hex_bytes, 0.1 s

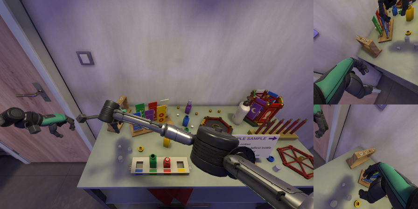R -192 491 401, 2 100 -1, -21 1 98, 39, tips 15 20 124, 24 74 125, 6 73 125, -10 40 66, -22 39 59. L -459 523 397, 0 100 1, -50 1 -86, 39, tips 15 -20 124, 24 -74 126, 6 -73 125, -10 -40 66, -21 -39 60. Base. Head 0 40. Camera 1491, 0 65 76, 100 0 0

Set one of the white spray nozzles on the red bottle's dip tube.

8338317F17F980D7D297D800800800800800800800800800800800800800800800800800800800800800995800800800800800800800800800800800800800800800800800800800800
